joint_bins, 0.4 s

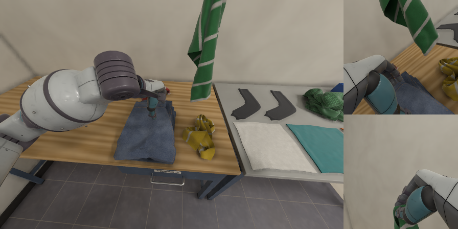R joints 128 58 -62 108 89 -30 65, 745 -104 1444, 21 91 -36, 86 1 51, 0, tips 20 48 153, 30 65 155, 6 59 154. L joints 92 47 -52 140 45 -97 62, 600 99 997, 13 -2 -99, -97 18 -13, 75, tips 21 -10 153, 30 -106 155, 6 -106 155. Torso joints 373. Base. Head 5 45. Camera 236 7 1325, 70 6 -71, 9 -100 0

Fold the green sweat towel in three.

128 128 128 128 127 128 129 0 128 128 128 128 128 128 128 128 128 128 129 128 128 128 128 128 161 128 128 128 128 128 128 128 128 128 128 127 131 128 128 128
